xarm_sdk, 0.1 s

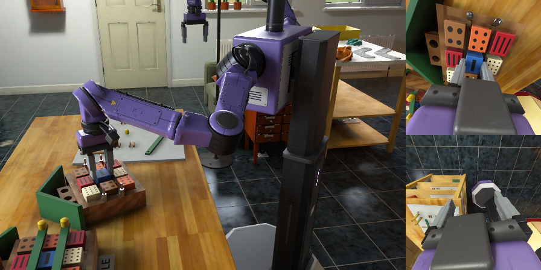R 529 -244 278, 0 0 -100, -62 -79 0, 94. L 270 646 88, 0 0 -100, -47 -88 0, 36. Base. Camera -406 1239 596, 47 -78 -42, -86 -52 0
right.set_servo_cartesian([529.1, -244.2, 277.8, -180.0, 0.1, -38.2])
right.set_gripper_position(850)
left.set_servo_cartesian([270.0, 645.5, 87.8, -179.9, 0.3, -27.8])
left.set_gripper_position(327)
base.move(0.0, 0.0, 0.0)

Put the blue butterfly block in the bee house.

right.set_servo_cartesian([529.0, -244.5, 277.9, -179.9, 0.1, -38.2])
left.set_servo_cartesian([270.2, 644.8, 84.4, -179.8, 0.3, -27.8])
left.set_gripper_position(237)
